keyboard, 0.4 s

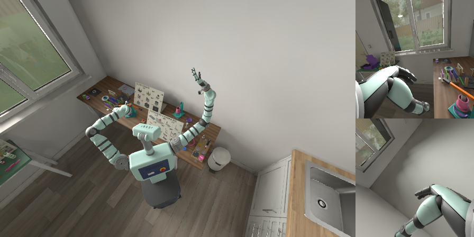R 140 560 804, -28 -48 83, -59 -60 -54, 81, tips 13 -10 103, 18 89 104, 3 90 105. L -543 989 794, -14 82 56, 99 11 8, 56, tips 13 -5 104, 17 -74 105, 4 -74 105. Base. Camera 1370, 1 82 58, 100 -2 0

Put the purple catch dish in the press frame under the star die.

R> a25 f131 w105 k14 e5 l20
